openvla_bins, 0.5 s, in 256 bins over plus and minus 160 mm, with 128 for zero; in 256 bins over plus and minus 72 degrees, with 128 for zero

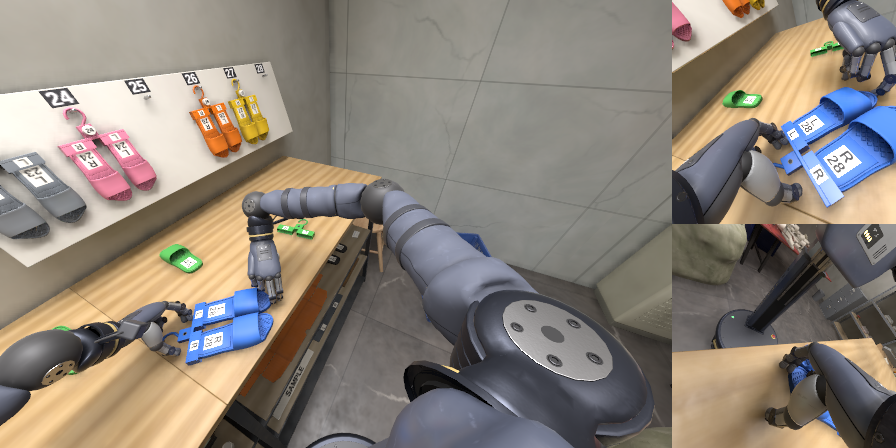R -169 169 611, -10 78 61, 31 61 -73, 62, tips 15 8 125, 24 85 126, 7 86 125, -10 41 66, -22 39 59. L -355 250 512, 27 70 66, 20 63 -75, 61, tips 15 -9 124, 23 -85 126, 7 -85 125, -10 -40 66, -21 -39 59. Base. Head -38 40. Camera 537, 0 -77 -64

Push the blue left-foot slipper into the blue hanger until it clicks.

105 132 123 128 128 128 165 128 128 128 128 128 128 127 127 128 128 128 128 128 128 128 128 128 128 128 128 128 161 128 128 128 128 128 128 128 129 128 128 128 128 128 128 128 128 128 128 128 128
